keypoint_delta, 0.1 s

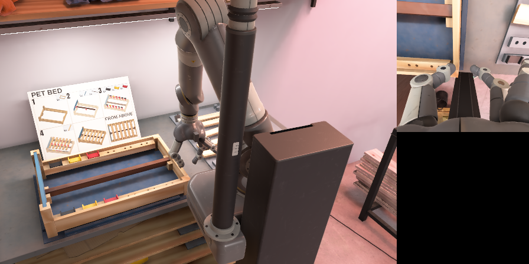R -12 802 1046, 0 100 -3, 89 2 45, 33, tips 0 -29 176, 30 124 157, 0 27 178, -30 125 157. Base. Camera 919, 2 54 84, 100 -3 0

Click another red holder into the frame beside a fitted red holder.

R545501526497501502505500505t500500500i500501500m500500500r500500500 B500500500
